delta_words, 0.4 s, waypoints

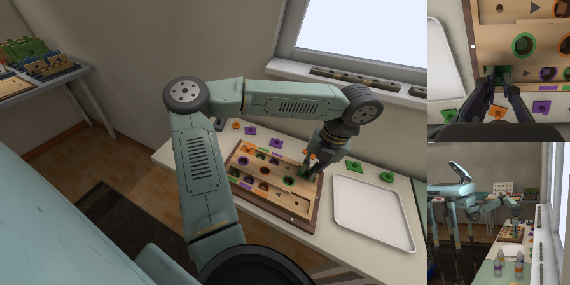R 304 456 307, -1 100 -1, -85 0 52, 14. Base. Camera 515, 0 73 68, 100 0 0

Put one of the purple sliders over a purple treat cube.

R left 6 down 4 away 4 tipaway 0 close 6 B500500500
